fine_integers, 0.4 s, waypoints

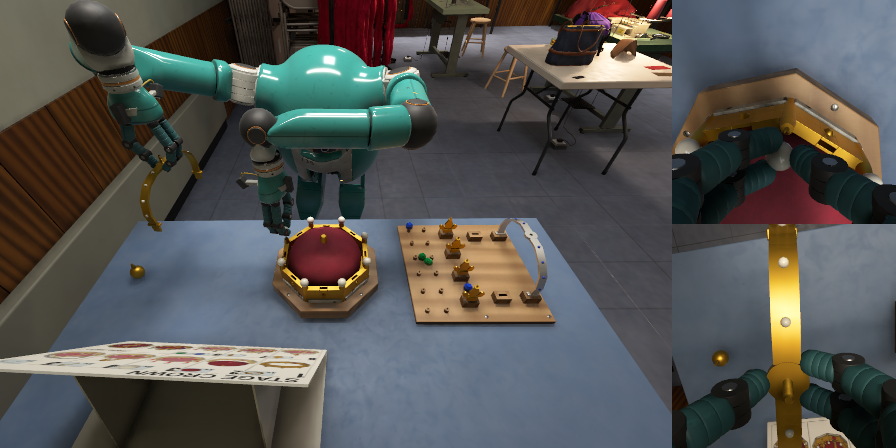R 496 -271 1088, 0 0 -100, -1 100 0, 17, tips 0 -17 145, 12 17 146, -12 16 146. L 502 -30 929, 8 8 -99, -99 16 -6, 5, tips 0 12 145, 12 -9 146, -12 -12 146. Base. Camera 988 157 1421, -71 -10 -70, -12 99 -2
49574,-27146,108756,-85,31382,-42,1655,0,-1692,14498,1152,1715,14617,-1151,1631,14615,50218,-3003,92936,-19660,23037,175,542,0,1196,14494,1151,-904,14571,-1151,-1208,14629,0,0,0

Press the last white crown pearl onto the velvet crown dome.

49587,-27143,108814,-82,31382,-37,163,0,-329,13917,1152,581,14201,-1151,597,14224,50155,-3045,92629,-19655,23042,134,0,0,305,14103,1151,-389,14381,-1151,-324,14309,1,0,0
